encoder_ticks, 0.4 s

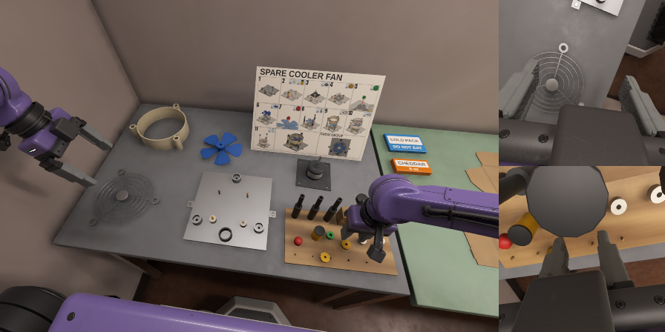R joints 125 61 34 133 -75 -72 85, 362 -236 90, 1 1 -100, 0 -100 -1, 36. L joints 151 104 49 116 -27 -127 -12, 381 396 273, 6 -37 -93, -99 -17 1, 94. Torso joints 776. Base. Head 8 54. Camera 122 10 682, 58 8 -81, 13 -99 0
3470,2742,2440,3563,1199,1231,3015,36,3764,3229,2607,3367,1738,600,1906,94,776,0,0,2048,2136,2662

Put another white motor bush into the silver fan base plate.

3434,2813,2384,3496,1131,1263,2901,36,3764,3230,2607,3367,1737,600,1906,94,776,0,0,2048,2135,2662
